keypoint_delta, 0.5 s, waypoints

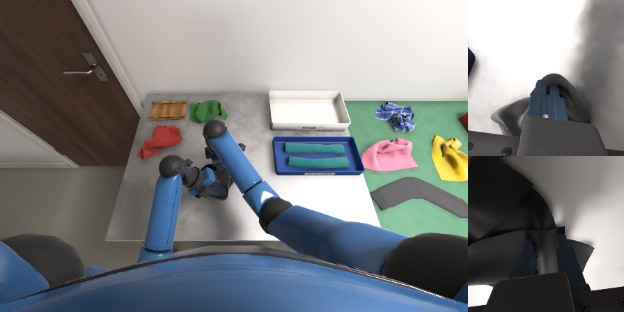R -60 765 402, 0 100 0, -13 0 99, 26. L -44 711 259, 58 82 -2, -76 53 -37, 3. Base. Head 0 60. Camera 785, 0 87 50, 100 0 0

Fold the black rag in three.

R500494504501501486500501515 L500500500503498502497502498 B500500500
